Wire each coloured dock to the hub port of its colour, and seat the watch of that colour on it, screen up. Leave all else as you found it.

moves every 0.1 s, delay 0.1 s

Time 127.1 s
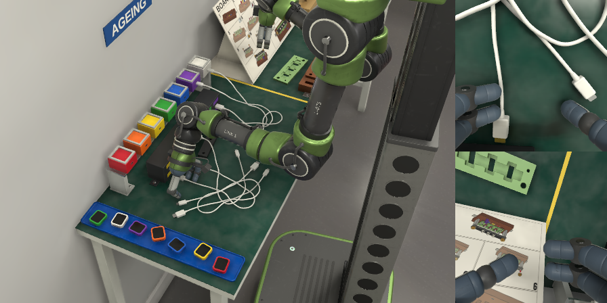C545 R529778651492600501487500401022t500480630i512519631m488519630e598742582 L469813526501600501452502412047t500533633i512469633m488469633e546743492

L504487512499498501500t500491497i500509497m500509497
L505493517498496501500t500494499i500506499m500506499
L505497520498495501500t500494500i500505500m500505500
L505499521498495501500t500495500i500505500m500505500
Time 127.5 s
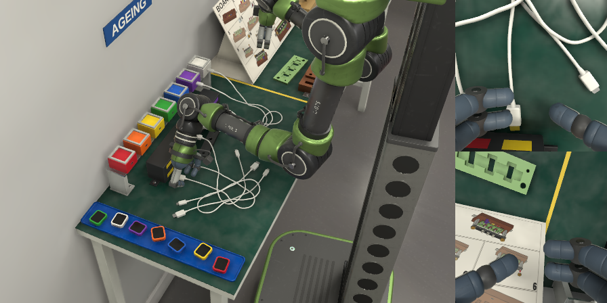C545 R529777651492600501487500401022t500480630i512519631m488519630e598742582 L470810532500600499456499410028t500523630i512478631m488478631e545743493

L505499521498495501500t500495500i500505500m500505500
L504499520498495501500t500498499i500501499m500502499
L504498520498495501500t500496498i500503499m500503499
L505499520498495501500t500499500i500501500m500501500
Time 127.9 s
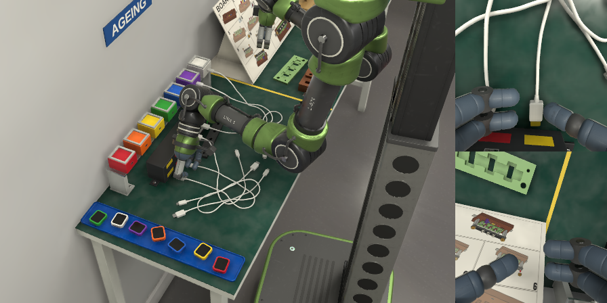C545 R529777651492600501487500401022t500480630i512519631m488519630e598742582 L472810539498600497461496408020t500519629i512481630m488482630e542742498

L505498521498495501500t500497499i500503500m500502500
L505499520498495501500t500497499i500503499m500503499
L504499520498495501500t500500501i500501500m500501500
L504499516
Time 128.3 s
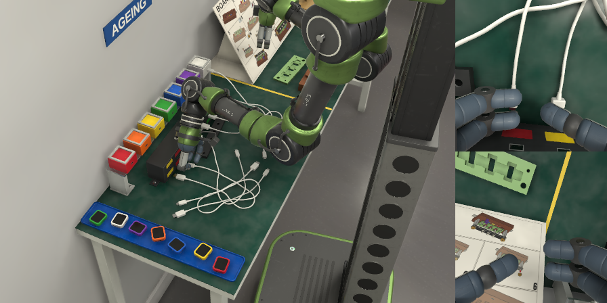C545 R529777651492600501487500401022t500480630i512519631m488519630e598742582 L473810545497600494466494406016t500516628i512484630m488484630e539741503

L503499510499498500500i500499501
L502499504
hold
hold
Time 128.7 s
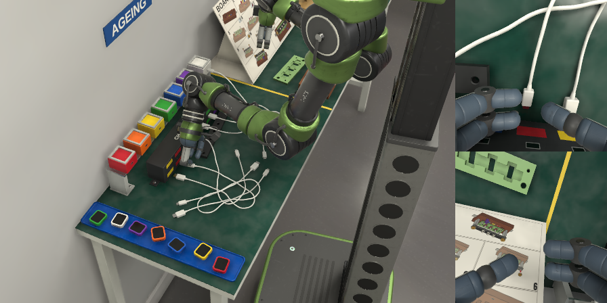C545 R529777651492600501487500401022t500480630i512519631m488519630e598742582 L473810548498600493468493406018t500518630i512483631m488483630e537740505

hold
L500507499499502495500
L499513499499504490500
L499517499499504490500
L500516499499503494500
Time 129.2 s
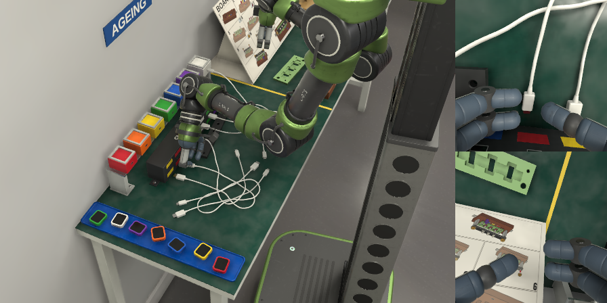C545 R529777651492600501487500401022t500480630i512519631m488519630e598742582 L473813548505600492464495407018t500518630i512483631m488483630e534739507

L501512499
L501509499
hold
hold
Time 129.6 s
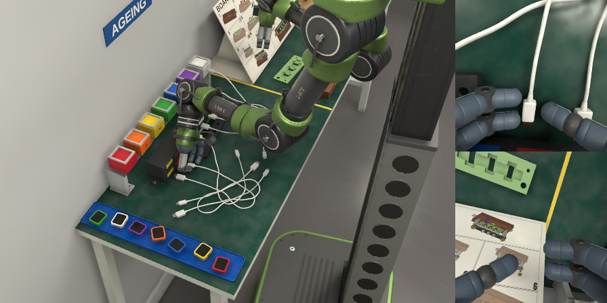C545 R529777651492600501487500401022t500480630i512519631m488519630e598742582 L473817548507599491463495407018t500518630i512483631m488483630e533738509

hold
Lt500495500i500504500m500503501
Li500505500m500504501
Lt500495500
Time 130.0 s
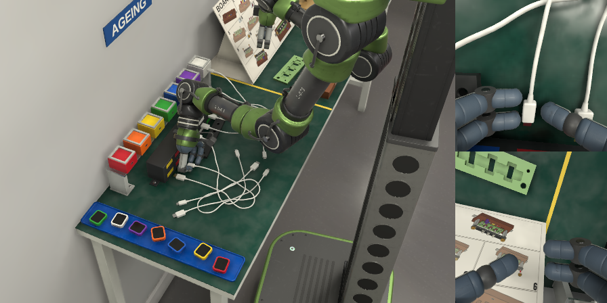C545 R529777651492600501487500401022t500480630i512519631m488519630e598742582 L473817548507599492463495407013t500515630i512485631m488485630e533738509

Lt500495500i500505500m500505500
Lt500495500i500505500m500505500
Lt500499500i500501500m500501500
L501501499t500498498i500501499m500501499
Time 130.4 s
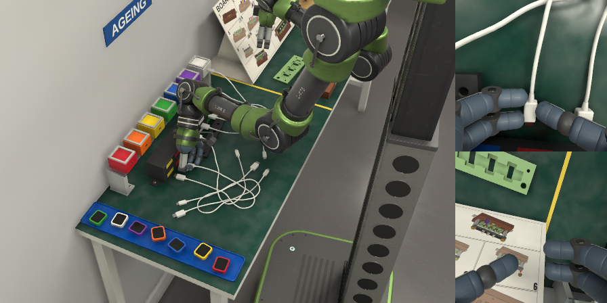C545 R529777651492600501487500401022t500480630i512519631m488519630e598742582 L473816548507599492463495407008t500512630i512488632m488487631e533738509

Lt500496497i500502498m500502498
hold
Li500504498
hold
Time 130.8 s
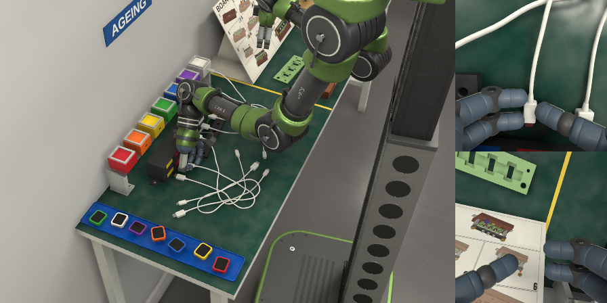C545 R529778651492600501487500401022t500480630i512519631m488519630e598742582 L473817548507599492463495407007t500512629i512488631m488487630e533738509

hold
L503496500503503505500t500496498m500503499
L505492502505506510500
L508487504507510514500
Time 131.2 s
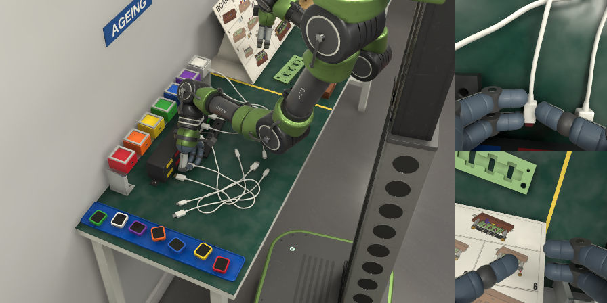C545 R529778651492600501487500401022t500480630i512519631m488519630e598742582 L474815548500600495460495409007t500512629i512488631m488487630e536739506

L509485506508512514500
L511483509508514512500
L513482511508516511500
L514483513507517509500
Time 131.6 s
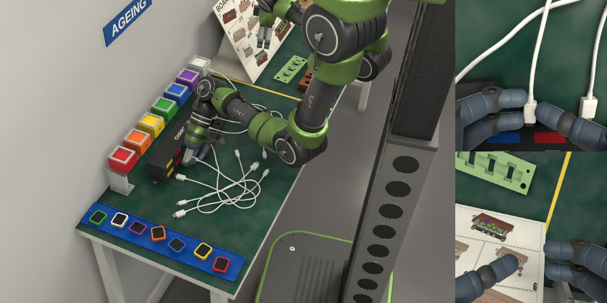C545 R530777651492600501487500401022t500480630i512519631m488519630e598742582 L476811551488599503448496415007t500512629i512488631m488487630e545742497

L515484514507518508500
L516486517507519507500
L517487519508520507500
L518488521508520506500
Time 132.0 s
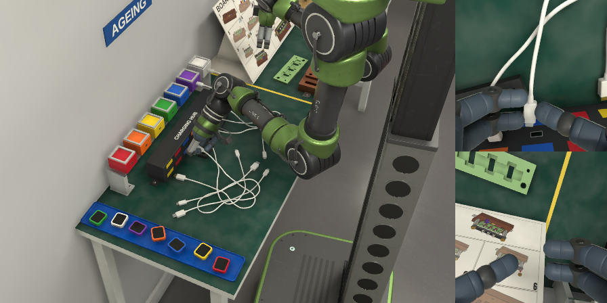C545 R529777651492600501487500401022t500480630i512519631m488519630e598742582 L481806557481597515431497428007t500512629i512488631m488487630e552743490

L516489521507518504500
L512490520505514503500
L508490520503510501500
L503491519502507500500
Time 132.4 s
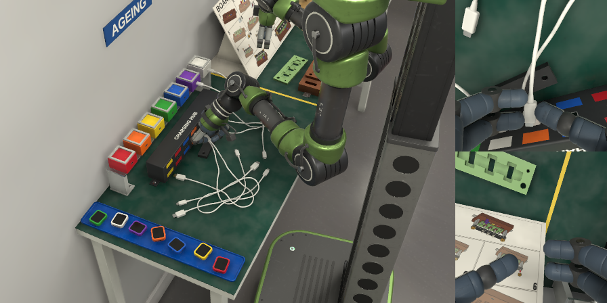C545 R529777651492600501487500401022t500480630i512519631m488519630e598742582 L486802564480595524419498441007t500512629i512488631m488487630e554744487

L498490519502506500500
L493491519502504500500
L490491517502503500500
L492494512
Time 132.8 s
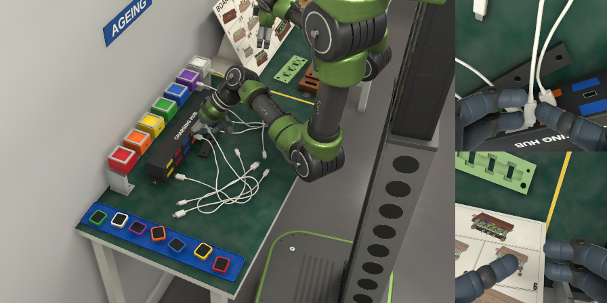C545 R529777651492600501487500401022t500480630i512519631m488519630e598742582 L484799571482595527416500446007t500512629i512488631m488487630e552743491

L495496506
hold
Li500504497
hold
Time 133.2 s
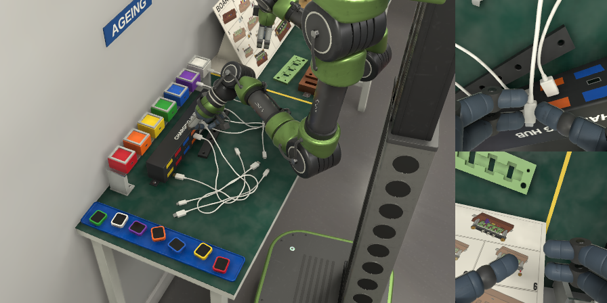C545 R529777651492600501487500401022t500480630i512519631m488519630e598742582 L482799573482594528416500446007t500512629i512488631m488487630e551743492

hold
L500499500
L497497506500501500500
L494493513500502500500
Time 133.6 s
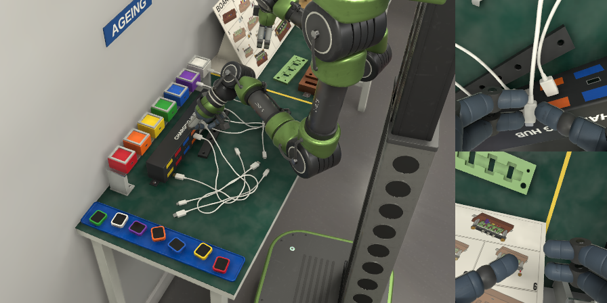C545 R529777651492600501487500401022t500480630i512519631m488519630e598742582 L482798573483594528416500446007t500512629i512489630m488487630e550743493

L492490519
L492489521500502500500
L493490521500502500500
L494489521500502500500
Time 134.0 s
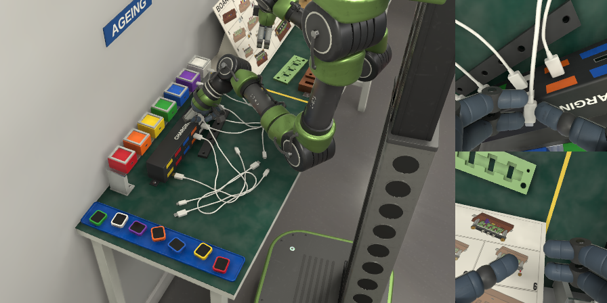C545 R529778651492600501487500401022t500480630i512519631m488519630e598742582 L479795580483595528414500448007t500512629i512489630m488487630e547742499

L495489521500502500500
L495489521500502500500
L495489522
L496489522500502500500
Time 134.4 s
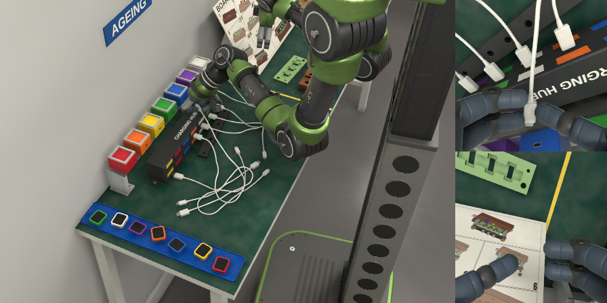C545 R529777651492600501487500401022t500480630i512519631m488519630e598742582 L477792588484595528413500450007t500512629i512489630m488487630e544741505

L497488522
L498488522499502500500
L499488522
L499489521499501499500
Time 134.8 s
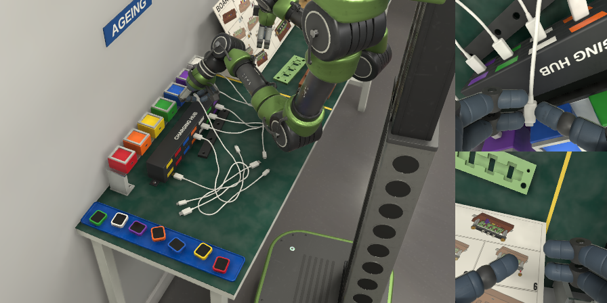C545 R529778651492600501487500401022t500480630i512519631m488519630e598742582 L476788595485595528412500452007t500512629i512489630m488487630e541739512

L500492515
L500496508
hold
hold
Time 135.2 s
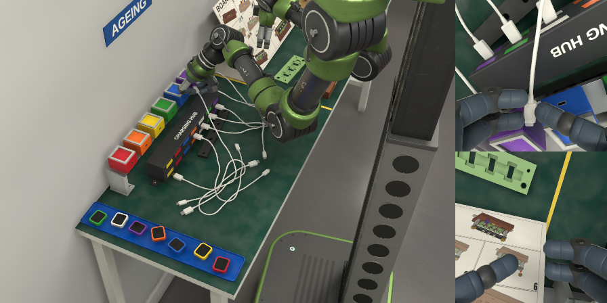C545 R529778651492600501487500401022t500480630i512519631m488519630e598742582 L476787599486595527412500452007t500512629i512489630m488487630e539737516

hold
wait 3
L500499498
hold
hold
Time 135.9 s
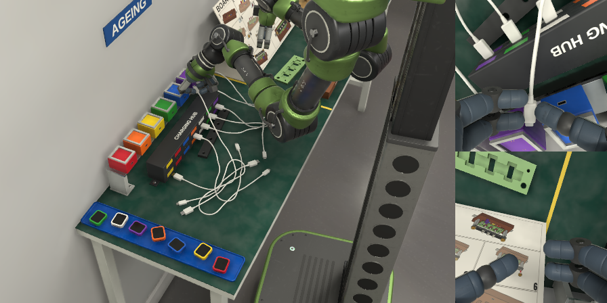C545 R529778651492600501487500401022t500480630i512519631m488519630e598742582 L476787599486595527412500452007t500512629i512489630m488487630e539737516

hold
L500501497498494499500
L500503495495487497500
L499504494494482495500
L498504494493480494500
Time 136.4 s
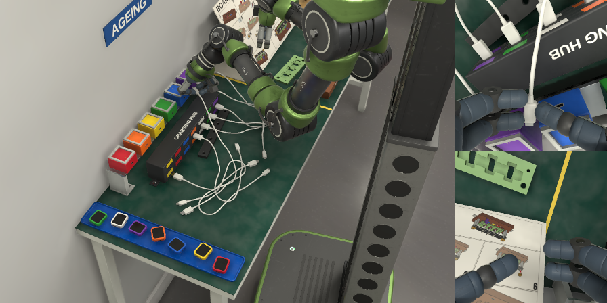C545 R529777651492600501487500401022t500480630i512519631m488519630e598742582 L476788598485596522418501443007t500512629i512489630m488487630e538736519

L498505493493480494500
L498505493493480494500
L499505493493480494500
L498504493493480495500
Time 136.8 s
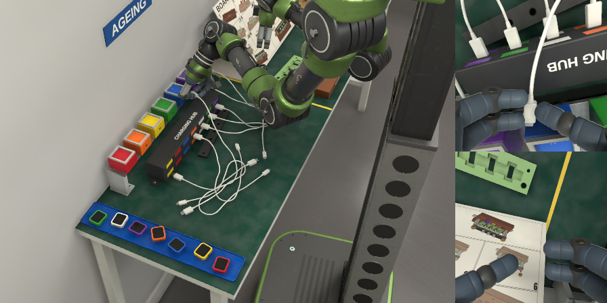C545 R529778651492600501487500401022t500480630i512519631m488519630e598742582 L475790596488599511434501425007t500512629i512489630m488487630e533732526

L498505493493480495500
L498505493493481495500
L499503494495486496500
hold
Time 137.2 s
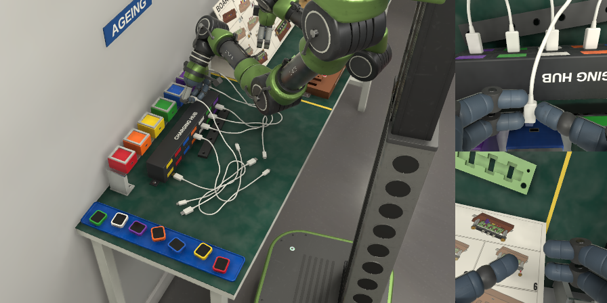C545 R529778651492600501487500401022t500480630i512519631m488519630e598742582 L474792594492600502450498414007t500512629i512489630m488487630e528727533

hold
hold
hold
L497499501501501499500
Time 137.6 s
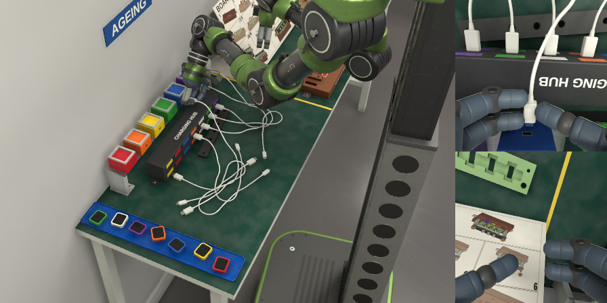C545 R529777651492600501487500401022t500480630i512519631m488519630e598742582 L474792593493600500453497412007t500512629i512489630m488487630e528726533

L494499503502501498500
L493499504
L495500503502500499500
L496501501i500503499
